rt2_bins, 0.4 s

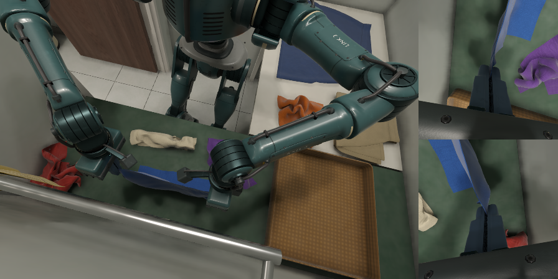R 572 -19 1005, 21 4 -98, 96 17 21, 2. L 519 258 1002, 19 5 -98, -97 -17 -20, 2. Base. Camera 577 235 1530, -34 -11 -93, -41 91 5

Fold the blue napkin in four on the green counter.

0 149 132 106 131 114 128 255 149 132 105 130 115 128 255 128 128 128
